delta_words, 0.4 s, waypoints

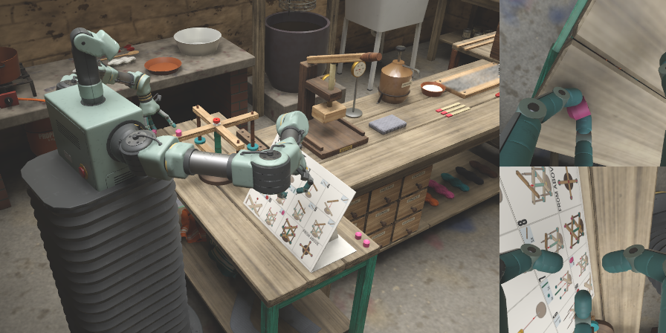R 118 968 1282, 0 100 -1, -99 0 11, 42, tips 0 -29 133, 25 14 133, -25 15 133. L -439 1172 2036, 17 98 -2, 98 -17 8, 66, tips 0 87 145, 8 -5 147, -24 -12 151. Base. Camera 1959, 0 56 83, 100 1 0

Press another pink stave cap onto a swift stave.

R right 0 close 1t500500500i500500500m500500500 L right 3 up 76 near 14 tipnear 10 ccw 16 tipright 5 close 14t500501500i499497498m506502498 B500500500
